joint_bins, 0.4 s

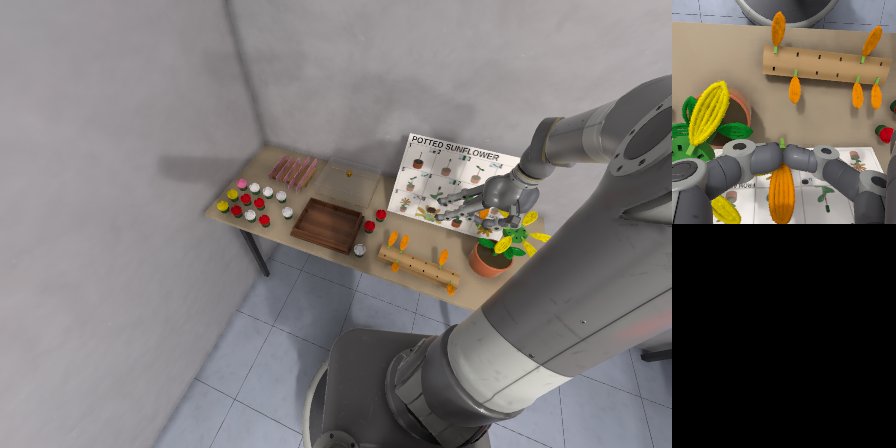R joints 42 12 15 115 -15 63 -118, 472 -193 233, 3 7 -100, 29 95 8, 0, tips 0 -13 158, 30 111 168, 0 9 160, -30 115 166. Torso joints 701. Base. Camera 12 164 811, 58 6 -81, 10 -99 0

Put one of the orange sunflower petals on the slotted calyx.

140 153 118 86 114 151 99 0 128 128 128 128 128 128 128 128 128 128 128 128 128 128 128 128
